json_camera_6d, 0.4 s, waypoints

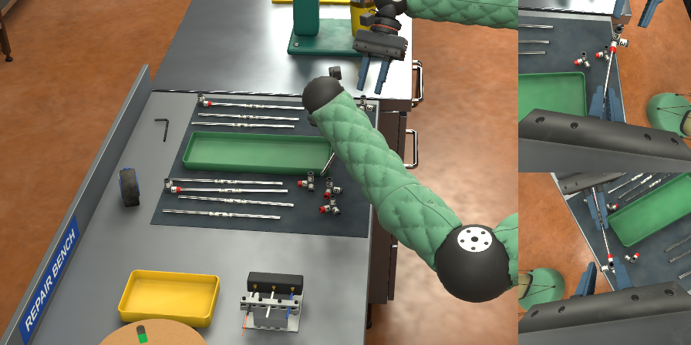R 247 -191 1863, -25 97 3, -89 -24 38, 30. L 190 -89 1813, 30 27 92, 91 21 -36, 7. Camera 1990, -5 -80 -60
{"right": {"position": [0.247, -0.191, 1.863], "rotation": [-0.378, -0.065, -0.924, -0.892, -0.241, 0.382], "gripper": 0.030}, "left": {"position": [0.190, -0.089, 1.813], "rotation": [0.288, -0.941, 0.177, 0.909, 0.211, -0.360], "gripper": 0.007}}

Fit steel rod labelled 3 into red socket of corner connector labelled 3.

{"right": {"position": [0.247, -0.195, 1.862], "rotation": [-0.379, -0.066, -0.923, -0.892, -0.240, 0.383], "gripper": 0.030}, "left": {"position": [0.148, -0.099, 1.820], "rotation": [0.077, -0.968, 0.238, 0.988, 0.043, -0.145], "gripper": 0.000}}
